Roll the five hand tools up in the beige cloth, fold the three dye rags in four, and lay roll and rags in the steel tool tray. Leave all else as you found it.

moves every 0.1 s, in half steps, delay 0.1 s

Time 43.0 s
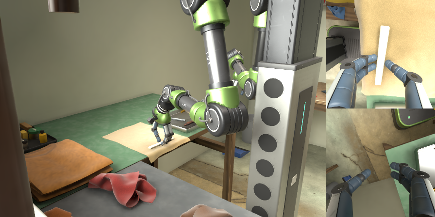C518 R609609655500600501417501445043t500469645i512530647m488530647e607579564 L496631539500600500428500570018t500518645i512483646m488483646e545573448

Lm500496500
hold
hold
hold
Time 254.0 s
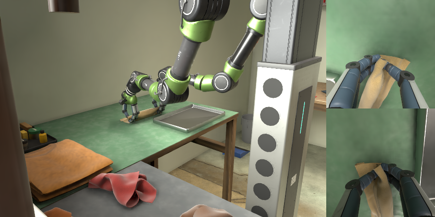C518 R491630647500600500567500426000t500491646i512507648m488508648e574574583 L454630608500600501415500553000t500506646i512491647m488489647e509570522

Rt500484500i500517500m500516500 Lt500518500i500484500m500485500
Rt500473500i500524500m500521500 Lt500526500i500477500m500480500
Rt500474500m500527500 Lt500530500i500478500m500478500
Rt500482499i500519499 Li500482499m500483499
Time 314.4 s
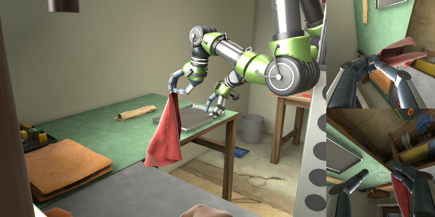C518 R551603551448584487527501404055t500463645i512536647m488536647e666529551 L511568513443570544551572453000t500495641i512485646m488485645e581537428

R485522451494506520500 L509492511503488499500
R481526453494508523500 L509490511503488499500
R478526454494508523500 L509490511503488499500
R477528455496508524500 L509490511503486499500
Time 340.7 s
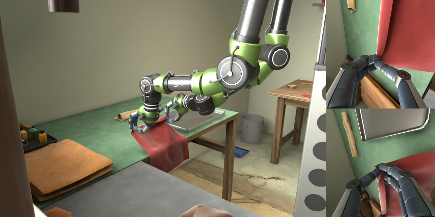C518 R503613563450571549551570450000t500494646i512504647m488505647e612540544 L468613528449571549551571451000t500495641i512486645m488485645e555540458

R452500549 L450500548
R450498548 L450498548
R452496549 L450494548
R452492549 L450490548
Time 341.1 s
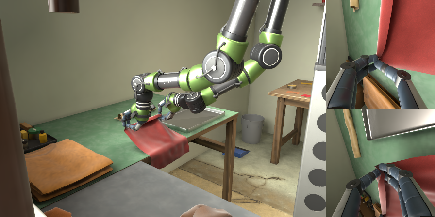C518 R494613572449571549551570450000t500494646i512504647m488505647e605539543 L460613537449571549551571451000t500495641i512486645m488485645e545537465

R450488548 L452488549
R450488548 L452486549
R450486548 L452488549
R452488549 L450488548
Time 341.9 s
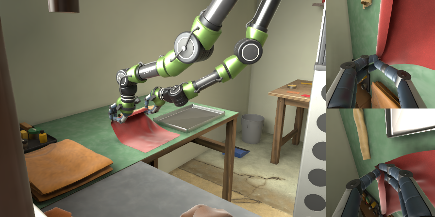C518 R477610588449571549551571450000t500494645i512504647m488505647e587535547 L443610553449571549551571451000t500495641i512486645m488485645e525524483

R487494513 L489492512
hold
hold
hold
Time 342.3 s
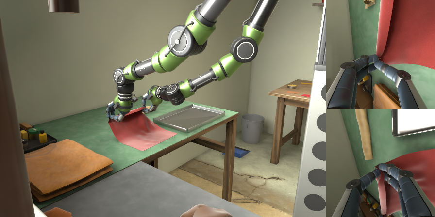C518 R475610590449571549551570450000t500494645i512504647m488505647e583533548 L441609555449571549551571451000t500495641i512486645m488485645e520519487

hold
hold
hold
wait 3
R507496497 L508496496
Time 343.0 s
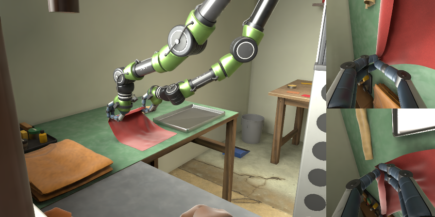C518 R475610590449571549551571450000t500494645i512504647m488505647e583533548 L441609555449571549551571451000t500495641i512486645m488485645e520519487

R511494495 L513494492
R518490488500498500500 L520492485500498500500
R524488483 L528488478
R532488478 L535488473
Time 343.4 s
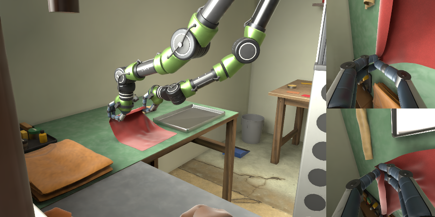C518 R476609589449571549551570451000t500494645i512504647m488505647e585534548 L442609554449571549551570451000t500495641i512486645m488485645e523521485

R533488477502498501500 L539488471500498500500
R536492476 L539494471
R536498476500496500500 L538498470500498500500
R535504478 L538504470500498500500
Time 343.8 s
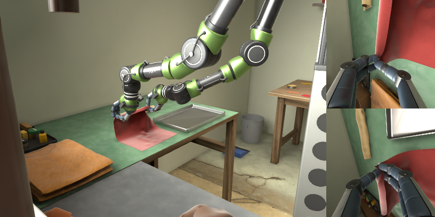C518 R482607586449571549551571451000t500494645i512504647m488505647e593537547 L448607549449571548552570451000t500495641i512486645m488485645e530528479

R533508477 L538508470502496501500
R536510476500498500500 L538510470
R536510476 L538512470
R536512476502498501500 L536512472500498500500m500507497
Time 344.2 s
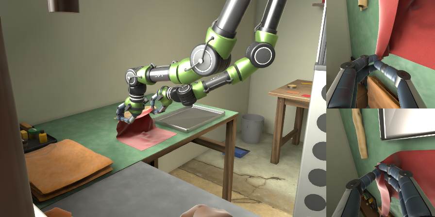C518 R487609582448571548552570452000t500494645i512504647m488505647e600538546 L454609545448571548552571452000t500494641i512486645m488488645e537532473

R533514477502496501500 L536514472500498500500
R532518478 L536518472
R532518478 L535520473500498500500
R532520478500498500500 L535522473
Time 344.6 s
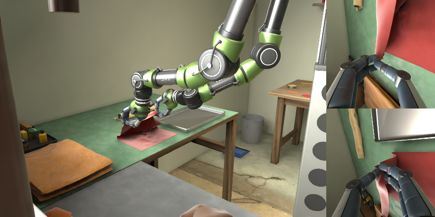C518 R492611578447570547553571453000t500494645i512504647m488505647e605539545 L460611540447571547553571453000t500494641i512486645m488488644e543535469

R532522478 L535522473500498500500
R529524479498498499500 L535522473500498500500
R529524479 L533524474500496500500
R531526480500498500500 L533526474
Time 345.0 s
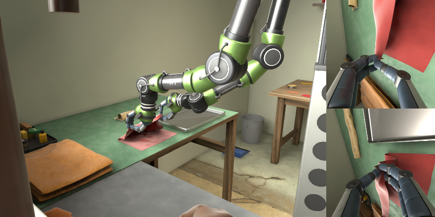C518 R497615574447571547553571454000t500494645i512504647m488505647e607540545 L465615536447571546554571453000t500494641i512486645m488488644e548537465

R531526480500498500500 L533526474
R531526480500496500500 L534526475500498500500
R529526479 L534526475
R528528480 L531526475500498500500
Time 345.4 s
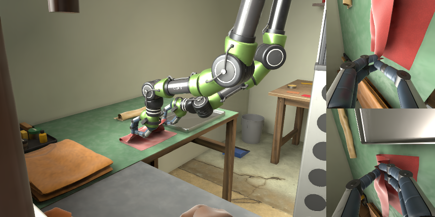C518 R502620571446571546554571454000t500494645i512504647m488505647e609540544 L471620531446571546554570454000t500494641i512486645m488488644e552539461

R528528480500498500500 L531528475
R528528480 L530528477500498500500
R527526482500498500500 L530526477
R522520486 L524520483
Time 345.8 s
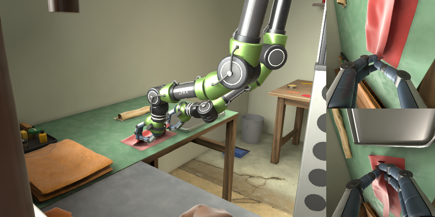C518 R506625568446571545555571455000t500494645i512504647m488505647e610540544 L475625528446571545555570455000t500494641i512486645m488488644e556540458

R515514489 L517514485
R509508494 L510508492
hold
R503500499
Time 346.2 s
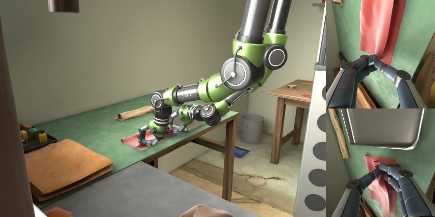C518 R509627566445571545555571455000t500494645i512504647m488505647e610540544 L478627525446571545555570455000t500494641i512486645m488488644e558540456

hold
hold
R503498499501502498500
R504498498504504498500
R505498496508508496500 L501500498
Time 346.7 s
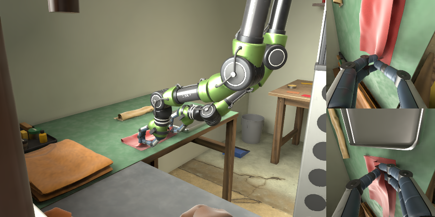C518 R509627566446571545555571455000t500494645i512504647m488505647e610540544 L478627525446571545555570455000t500494641i512486645m488488644e558540456

R505500496510512492500
R507498497512518489500 L501502498
R508498496513520487500
R508498496516520487500
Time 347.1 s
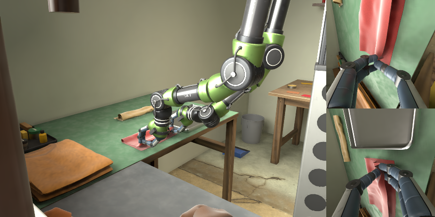C518 R510627566453570553555571455000t500494645i512504647m488505647e606540542 L478627525446571545555570455000t500494641i512486645m488488644e558540456

R509500497515518489500 L501500498
R507500497511514491500
R507498497507510493500
R504498498 L503500499
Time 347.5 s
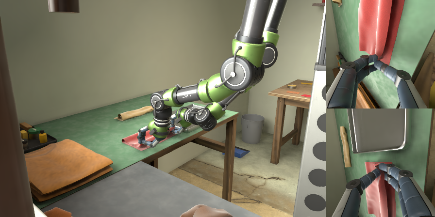C518 R511627566463568563555571455000t500494645i512504647m488505647e598538539 L478628525446571545555570455000t500494641i512486645m488488644e558540456

R503498499502504497500
hold
hold
hold
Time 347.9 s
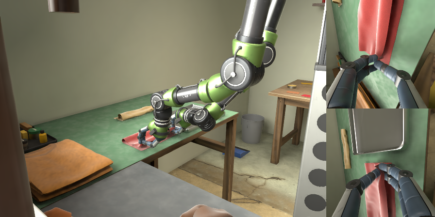C518 R511627566465568564555570455000t500494645i512504647m488505647e596537538 L478628525446571545555570455000t500494641i512486645m488488644e558540456

Ri500488494m500487494 Lt500492496
Rt500508495i500495496m500494496 Lt500501499i500506498m500503499
Rt500493499i500508499m500508499 Lt500515503i500498500m500495501
Rt500485500i500515500m500515499 Lt500527504i500492501m500490502
Rt500481501i500518501m500518500 Lt500524504i500490502m500489502
Rt500487501 Lt500518502i500493501
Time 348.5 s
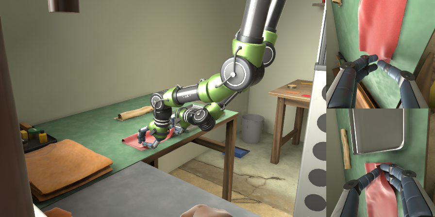C518 R511627566465568564555570455005t500488644i512510646m488510646e596537538 L478628525446571545555570455005t500507643i512484645m488484645e558540456

Ri500507500m500507500
Rt500499500i500502500m500502500 Lt500504500
hold
hold
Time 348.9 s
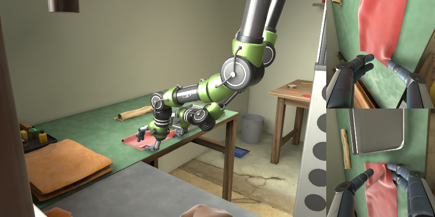C518 R511627566465568564555570455030t500476645i512523647m488523646e596537538 L478628525446571545555570455030t500524645i512477646m488477647e558540456

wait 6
R505498496 L503498495
R509498494 L506496492
R515496489 L510494482
R522494486 L513494475
R527492482 L516492470
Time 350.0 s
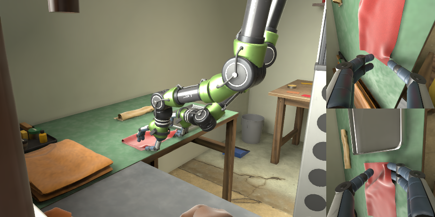C518 R512627565465568564555570455030t500476645i512523647m488523646e597537538 L479627524446571545555570455030t500524645i512477646m488477647e559540455

R529490479 L515490467
R525484481 L514484469
R521478483 L512480469
R515472489 L508472474
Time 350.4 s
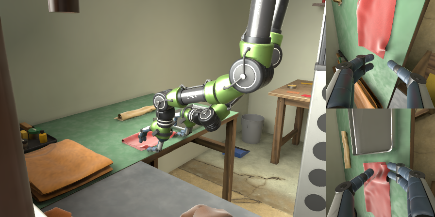C518 R516625561465568564555570455030t500476645i512523647m488523646e603539539 L481626518446571545555570455030t500524645i512477646m488477647e563541452

R511468491 L506468477
R510466492 L504466481
R509468494 L504468481
R508474496 L503474485
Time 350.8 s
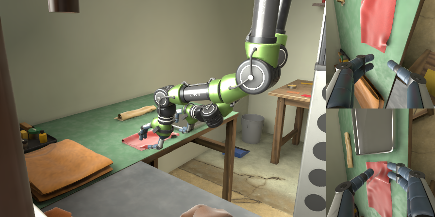C518 R518620560465568564555570455030t500476645i512523647m488523646e609540541 L482621514446571545555570455030t500524645i512477646m488477647e567541448

R505482496 L502482489
L502490494
hold
hold
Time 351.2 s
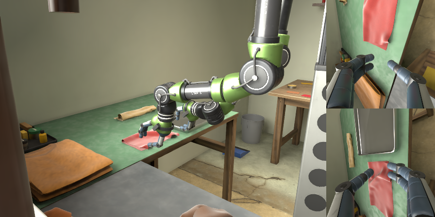C518 R519617559465568564555570455030t500476645i512523647m488523646e612540542 L482618513446571545555570455030t500524645i512477646m488477647e569541447

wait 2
L502496501
R501496498e508510503 Le504510498
Re515520506 Le505518496
Re520530509 Le506528495
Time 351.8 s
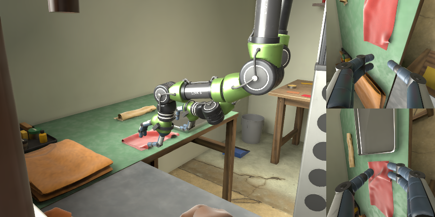C518 R519617559465568564555570455030t500476645i512523647m488523646e612540542 L482618513446571545555570455030t500524645i512477646m488477647e569541447

Re524536511 Le509534494
R502498501e526542511 Le509540494
Re528548512 Le509546494
Re526552511 Le509550494
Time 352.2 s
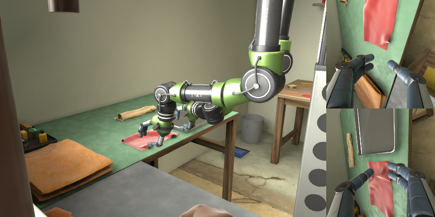C518 R519617559465568564555570455030t500476645i512523647m488523646e616546544 L482618513446571545555570455030t500524645i512477646m488477647e570546446

Re526554511 Le509552494
Re525554510 Le506554495
Re522554510 Le505554496
Re520552509 Le505552496
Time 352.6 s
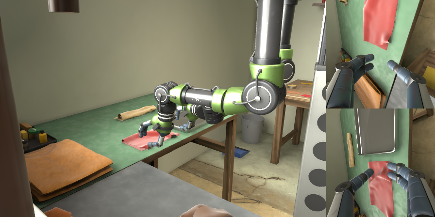C518 R519617559465568564555570455030t500476645i512523647m488523646e620555545 L482618513446571545555570455030t500524645i512477646m488477647e572555445

Re517548507 Le504548498
R503500499e515542506 Le501544498
Re511536505 Le501536498
Re509530504 L503500499e501530498
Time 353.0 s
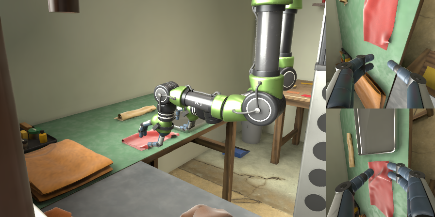C518 R519617559465568564555570455030t500476645i512523647m488523646e623563547 L482618513446571545555570455030t500524645i512477646m488477647e572563445

Le501522498
hold
hold
hold
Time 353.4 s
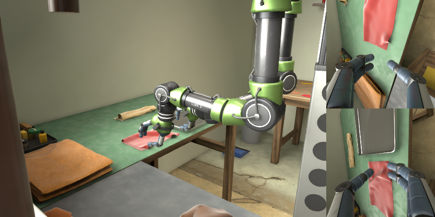C518 R519617559465568564555570455030t500476645i512523647m488523646e624567547 L482618513446571545555570455030t500524645i512477646m488477647e572567445

R497500498496502502500t500498500i500502500m500502500 L501500498t500502500i500498500m500498500
R491500496491506503500t500490500i500510500m500510500 L502500494t500510500i500490500m500490500
R479498495481514504500t500482500i500518500m500518500 L502500489i500490500
R468498493472520505500t500478500i500522500m500522500 L504498483
R461496490464526507500 L504498481
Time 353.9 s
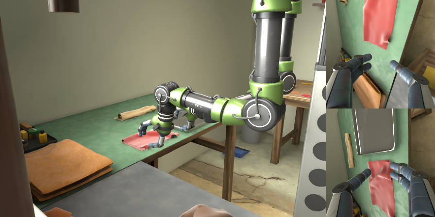C518 R517617559466571562553569450047t500467646i512531647m488531647e623567546 L482618512446571545555570455044t500531645i512470647m488470647e572567445

R459496489461528507500 L503496478
R457496488460530509500m500504500 L503496478
R456496489460530509500 L503496478
R456496489458530508500 L505496479
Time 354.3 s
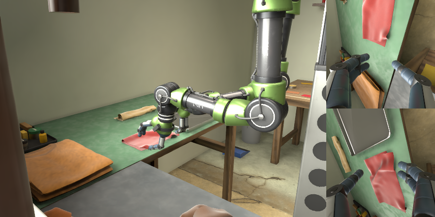C518 R511617557472581551541558430078t500451646i512547647m488547647e614567543 L482617509446571545555570455050t500534645i512467647m488467647e574567444

R456496489458528508500 L505498479
R458496491458528508500 L505498479
R458498491461530507500 L505498479
R458502493466534503500 L504498481502502501500
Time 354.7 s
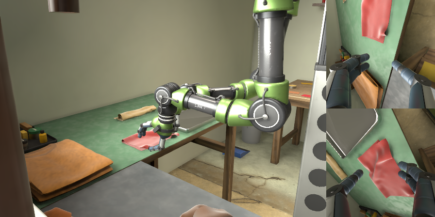C518 R503617555475590535525541412079t500451646i512547647m488548647e605566541 L483617505446571545555570455050t500534645i512467647m488467647e576567443

R458508493470538498500 L505500482502506501500
R458512493475542495500 L506502485500512500500
R460514492477544491500 L506504485499514502500
R461516493478544490500 L505504486499514502500
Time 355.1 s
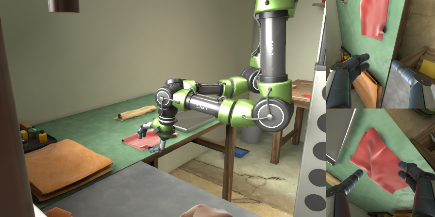C518 R496618553480595522505524403079t500451646i512547647m488548647e593563540 L483617502447571547554571454050t500534645i512467647m488467647e579566442

R461516493478544490500 L506504487500514500500
R462516496478544490500 L506504487500514500500
R462518496478544490500 L506504487500516500500
R462518496479544488500 L506506487500516500500
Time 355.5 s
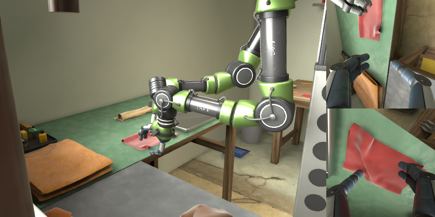C518 R490621552490599514481512402079t500451646i512547647m488548647e577556539 L484618500451571551549571449050t500534645i512467647m488467647e580566442

R462520496479544488500 L505504489500514500500
R469526496484536491500 L505506489500512500500
R480532498487526494500 L505506489
R491534499492516497500
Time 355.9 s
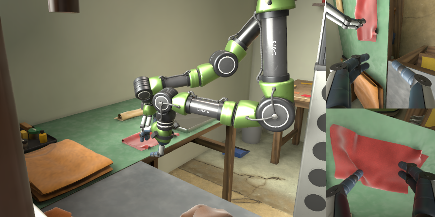C518 R483625551499600504459503409079t500451646i512547647m488548647e559545540 L484619498456571555545571445050t500534645i512467647m488467647e581566443

R497526501 L507502497499502502500
R502516501 L506500499
hold
hold
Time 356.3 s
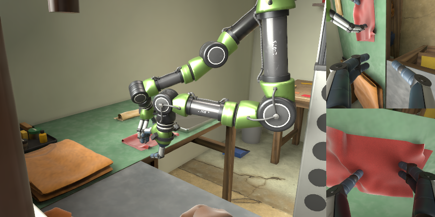C518 R482630551500600501452501412079t500451646i512547647m488548647e550536540 L485620497456571556544571444050t500534645i512467647m488467647e581566443

hold
R503498499
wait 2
R504498501
hold
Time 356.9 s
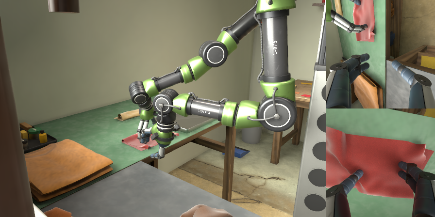C518 R482631551500600500452500412079t500451646i512547647m488548647e550536540 L485620497456571555544571444050t500534645i512467647m488467647e581566442

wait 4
R504500501
R504502501
R504504501
hold
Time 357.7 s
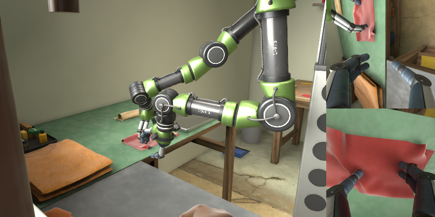C518 R482631551500600500452500412079t500451646i512548647m488548647e551536540 L485620497456571555544571444050t500534645i512467647m488467647e581566442

L503500502
Ri500501500
hold
hold
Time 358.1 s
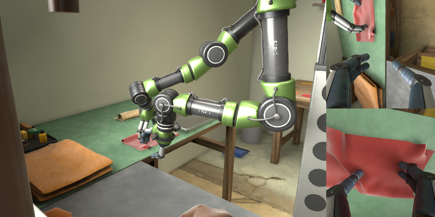C518 R482631551500600500452500412079t500451646i512548647m488548647e550536541 L485620497456571555544571444050t500534645i512467647m488467647e581566442

hold
R504500501501496498500
R504500501501492498500
R504500501503484499500
R506500502502476501500i500501500
R507500500502470501500m500501500
